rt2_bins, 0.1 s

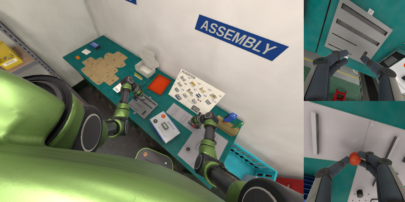R 496 -218 49, 0 -11 -99, -4 -99 11, 16, tips 0 -17 144, 12 16 146, -12 16 146. L 517 306 149, 0 -1 -100, 5 -100 1, 30, tips 0 24 146, 12 -23 146, -12 -23 146. Base. Camera 95 24 1015, 45 18 -87, 36 -93 0

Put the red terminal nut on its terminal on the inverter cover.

0 127 144 138 128 128 140 251 128 128 128 128 128 128 128 128 128 128 128 128 128 128 128 193 128 128 128 128 128 128 128 128 128 128 128 128
